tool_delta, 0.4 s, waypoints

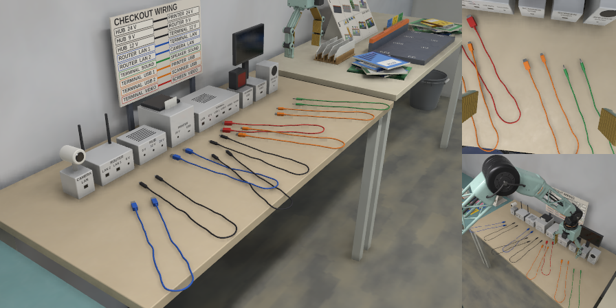R 254 521 1763, 0 100 0, 61 0 80, 176. Base. Camera 1567, 0 47 88, 100 1 0

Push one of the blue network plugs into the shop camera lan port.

R500344500500500500501 B500500500
